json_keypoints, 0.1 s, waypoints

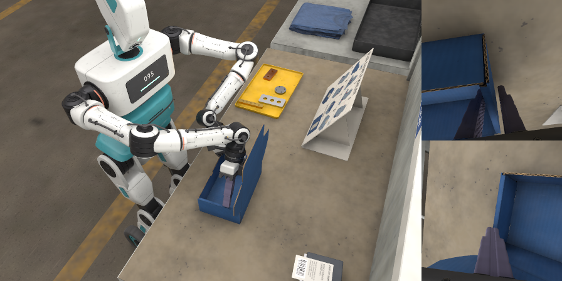R 562 -124 101, 11 -46 -88, -20 86 -47, 0. L 496 100 37, 59 14 -79, -24 97 0, 24. Base. Camera 1007 -686 1187, -45 52 -73, 80 60 -7
{"right": {"points": [548.9, -68.9, 206.7, 564.1, -132.9, 105.9, 560.0, -115.8, 96.4]}, "left": {"points": [424.6, 83.4, 131.9, 490.5, 121.8, 36.7, 500.9, 79.0, 36.8]}, "base": [0.0, 0.0, 0.000]}

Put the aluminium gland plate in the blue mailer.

{"right": {"points": [535.0, -73.8, 240.2, 549.8, -115.6, 128.3, 545.5, -96.9, 122.5]}, "left": {"points": [424.9, 82.5, 133.3, 490.3, 121.3, 37.9, 500.7, 78.5, 37.8]}, "base": [0.0, 0.2, 0.000]}
